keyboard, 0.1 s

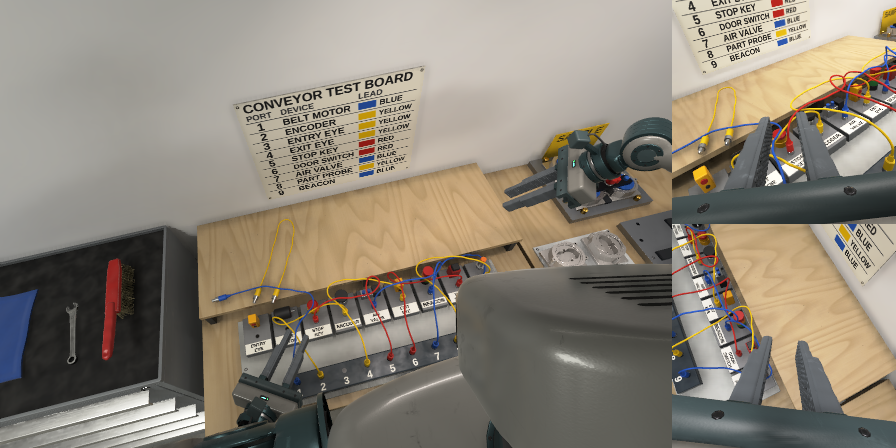R 354 674 490, -54 82 20, 34 -1 94, 30. L -143 814 224, 29 32 90, 95 0 -31, 30. Base. Camera 1861, -5 84 54, 100 6 0

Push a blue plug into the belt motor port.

L> a1 w14 k2 e2 j1
